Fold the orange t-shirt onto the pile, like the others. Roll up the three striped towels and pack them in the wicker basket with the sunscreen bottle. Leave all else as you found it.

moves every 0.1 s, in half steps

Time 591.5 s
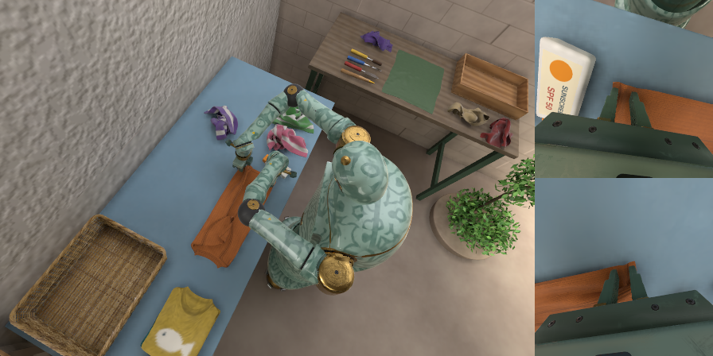C564 R500785396500600500543500590018e550701440 L536786377500600501457500410018e509707314

R500502496
R498504496500500500494 L498504496498500500494
R498502496 L496504494
R500502496500500500497 L496504494500500500496
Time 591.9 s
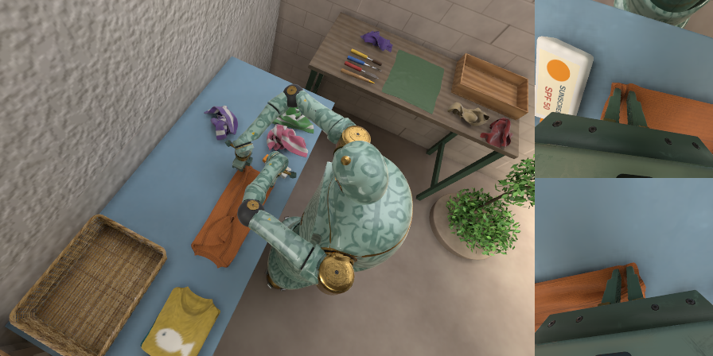C564 R500785395500600500543500590008e549701439 L535786376500600500457500410009e509707314

R500504496 L498504494
R500502496500500500497 L498504494498500500497
R498502494 L498504494
L498504494
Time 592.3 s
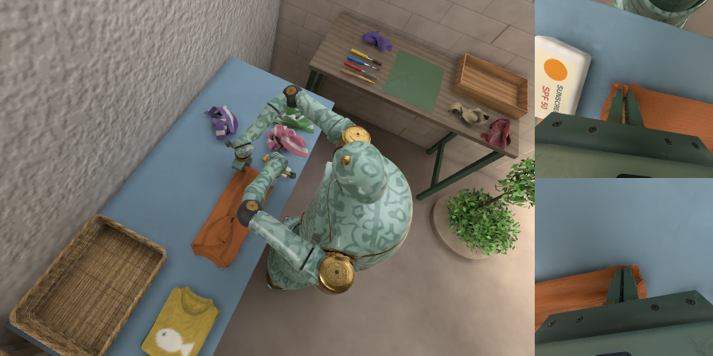C564 R499785394500600500543500590002e549701439 L535786376500600500457500410006e508707313

R500502496 L498504494
R500502496 L498504494
hold
R500502498
L498504498
hold
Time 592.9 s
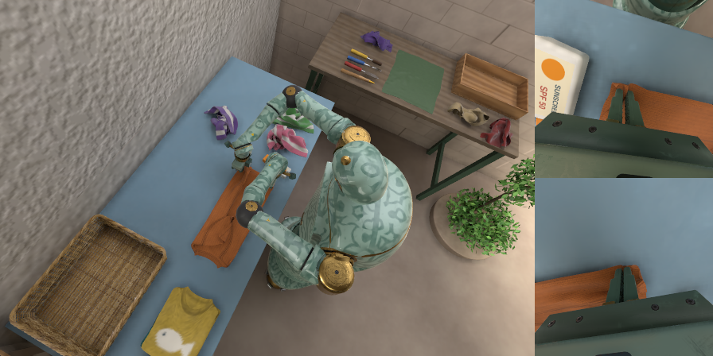C564 R499785393500600500543500590002e549701439 L535786375500600500457500410006e508706313

hold
R500496498 L498496496
R500490498 L498490496
R500486496 L498484498
R500482496 L500482498
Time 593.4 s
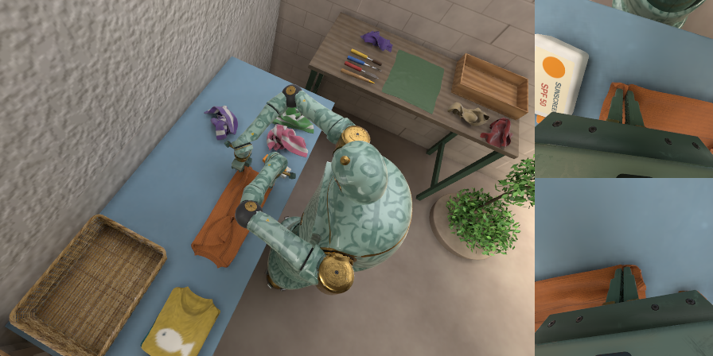C564 R499783393500600500543500590002e548700439 L534784375500600500457500410006e507705312

R498482498 L502482498
R498482498 L500480498
R498474492504500498500 L496472492504500498500
R496464486506500496500 L494464486506500498500
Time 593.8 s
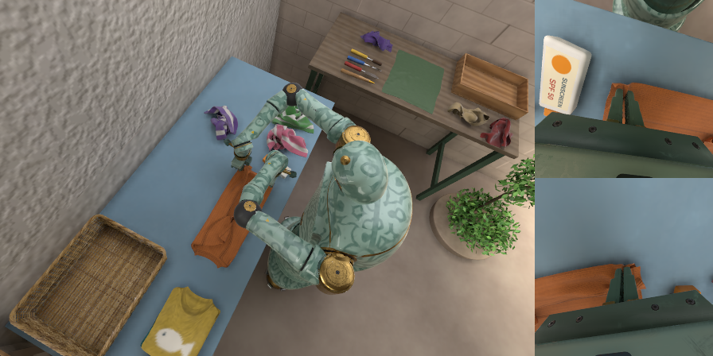C564 R499779392500600501543499590002e548697438 L534779374501600501457501410006e506702311

R492460482506500496500e480468482 L494460484506500498500e478482470
R492460484506500498500 L494460484506500496500
R494460486508500496500 L494460486506500496500
R494462486508500496500 L494462484506500496500
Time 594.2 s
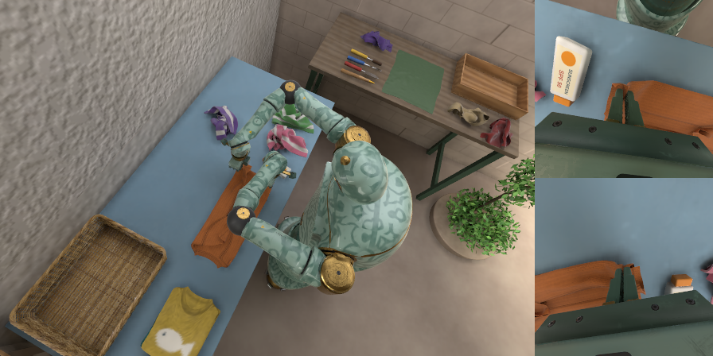C564 R497770389503600506543493590002e544691434 L532770371503600506457507410006e501697304

R490464480508500496500 L492464480506500496500
R490466476506500496500 L490466476506500496500
R488468474506500496500 L488470474506500496500
R488470474508500498500 L488470474508500496500
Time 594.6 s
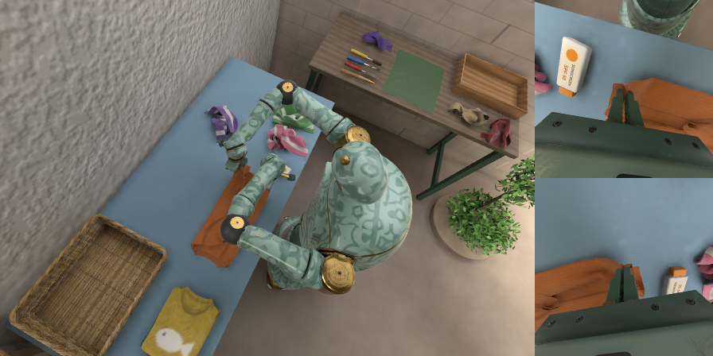C564 R495762384506599511543487590002e539686428 L530762366506599511457513410006e497693296

R488470474508500498500 L490470474508500496500
R488468474508500496500 L490470474506500496490
R490468474508500496500 L488468476506500496500
R490470476506500498500 L488470476506500498500
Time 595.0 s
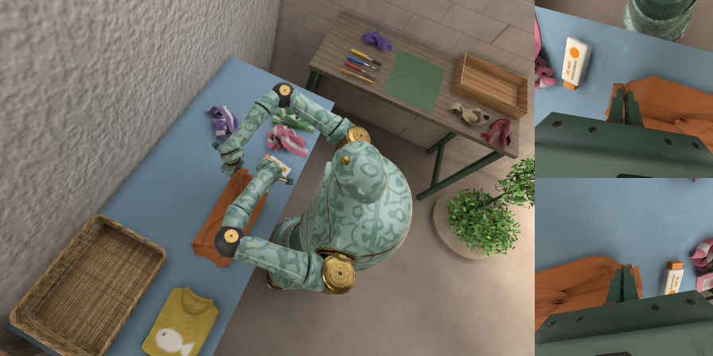C564 R492756378508598517542481589002e535681420 L527755360508598517458519411005e493690286

R494482486504500498500 L494482484
hold
hold
hold
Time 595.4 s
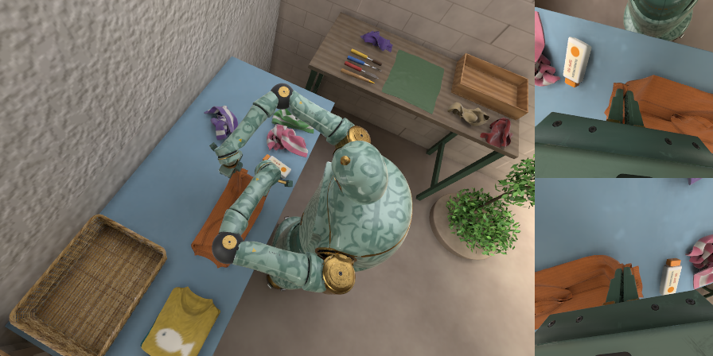C564 R491753376509598519542479588002e533679418 L527753358509598518458520412005e493689283

hold
hold
hold
hold
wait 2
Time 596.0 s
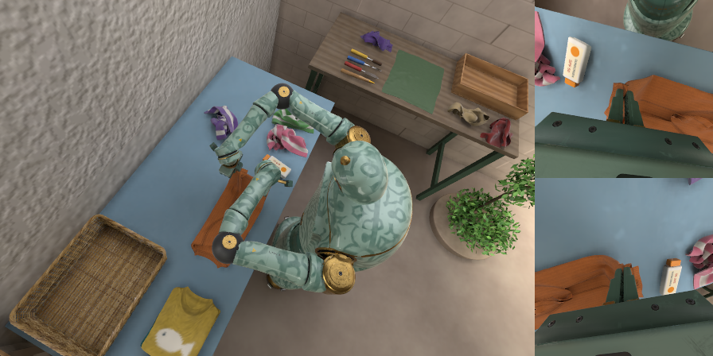C564 R491753376509598519542479588002e533679418 L526753358509598518458520412005e493689283

B501507500
B503519500
R498498494 L498500494502500498500 B505531500
B507542500
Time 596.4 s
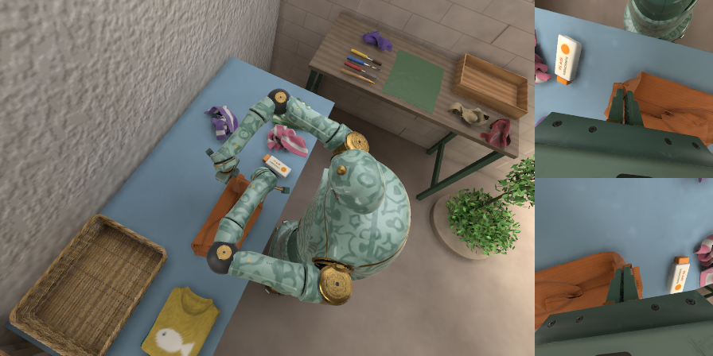C564 R487753367509598519542479588002e530679410 L522754349509598519458521412005e489690276

L500498498 B508550500
B509556500
B510560500
B509559500
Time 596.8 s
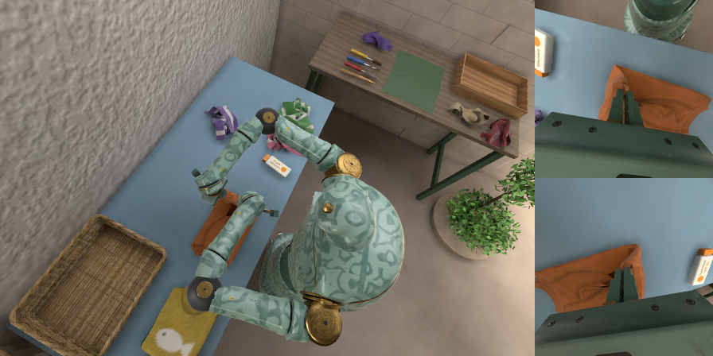C564 R476753344509598519542479588002e520679388 L511753326509598519458521412005e479690253

B509556501
B508549501
B506540500
B504528500
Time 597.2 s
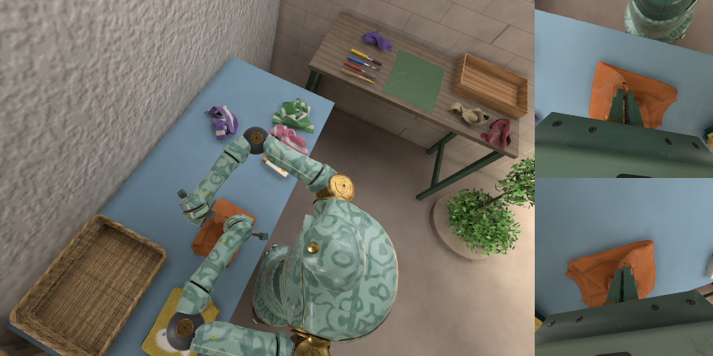C564 R468753325509598519542479588002e510679368 L503753307509598519458521412005e470690233

B503516500
hold
hold
hold
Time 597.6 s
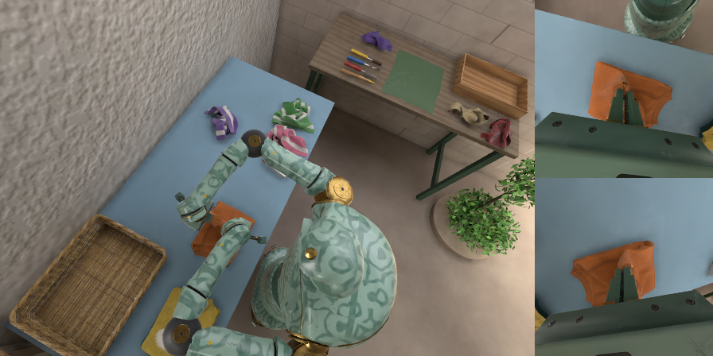C564 R467753324509598519542479588002e509679364 L502753305509598519458521412005e468690230

hold
hold
hold
hold
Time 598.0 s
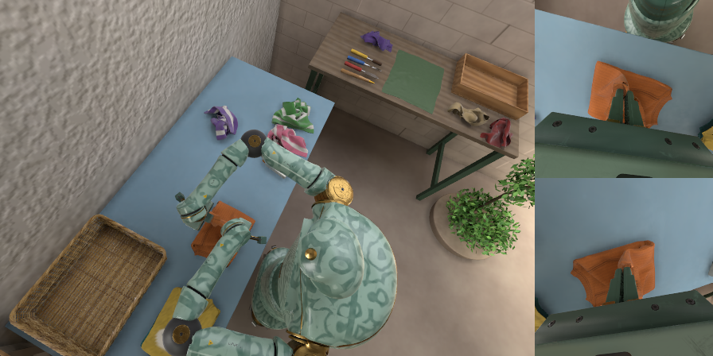C564 R467753323509598519542479588002e509679364 L502753305509598519458521412005e468690230

hold
hold
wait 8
R496510490504500498500 L496510490504500498500
R488520480508500496500 L490520482508500496500
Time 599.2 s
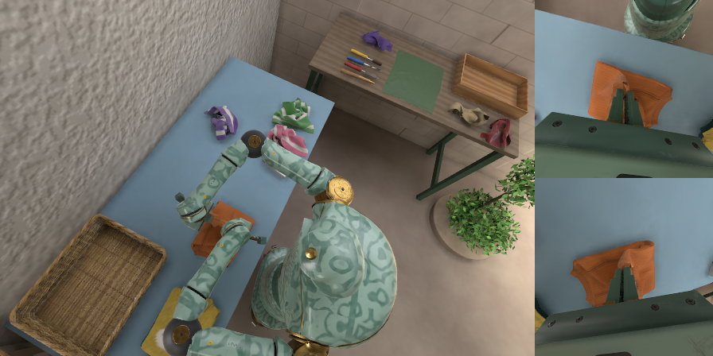C564 R466754323510597520542478588002e508680363 L502754305510597520458522412005e468691228

R484524472510500496500 L486524478510500496500
R486524474510500496500 L488524480510500496500
R488524476508500498500 L488524480508500496500
R488524476508500498500 L488524480508500496500
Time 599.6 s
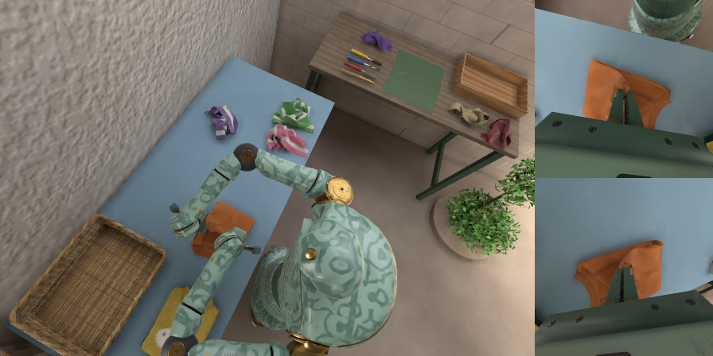C564 R463760317513595527541470586002e503683352 L499760300513595527459530414005e466698218

R488524476510500496500 L488524480510500498500
R486522476510500496500 L488524480510500498500
R488522480506500498500 L490524482508500496500
R492524484506500498500 L492524484506500496500
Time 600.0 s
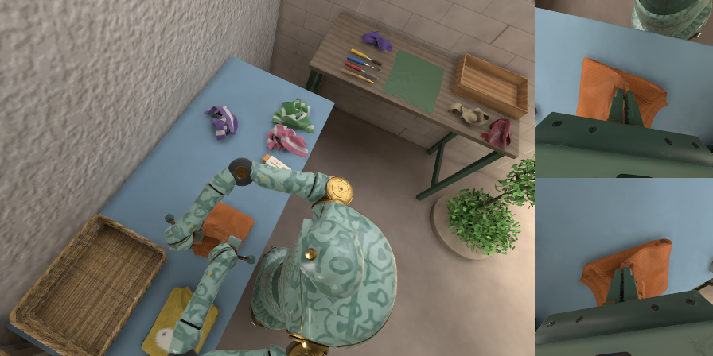C564 R460765312516593533540463584002e500688341 L496766295516593533460537416005e467705209

R494526484506498498500 L494524486506500498500
R492524484506498498500 L494524484506500498500
R492524484506500498500 L492524484506500496500
R492524484506500498500 L492526486506500496500
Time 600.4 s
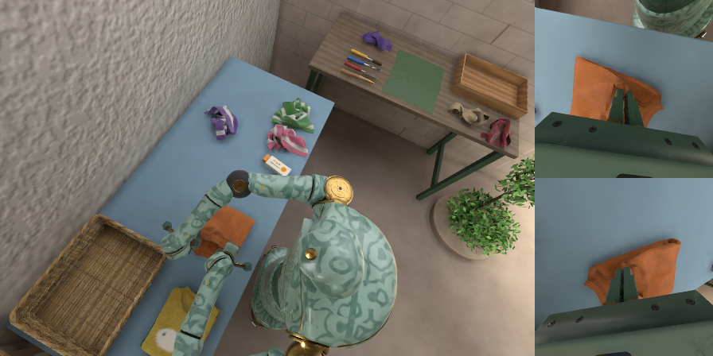C564 R458771308518591537539459582002e499693333 L494771292518591537461541418005e469711202

R492524484506500498500 L494524486506500498500
R492524484506500498500 L492524486506500498500
R492524482506500498500 L492524484506500498500
R492524484506500498500e508542454 L492524486506498498500
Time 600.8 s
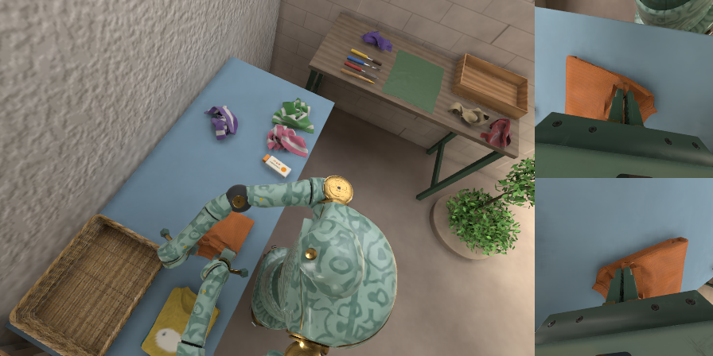C564 R456777305520589541538454580002e499700322 L493777289520589541461546420005e471716196

R492524484506498498500e510550450 L494524486506498496500
R492524486506498498500e516548446 L494522486506500496500
R496514490504500500500e512528462 L496514490
Re504508488
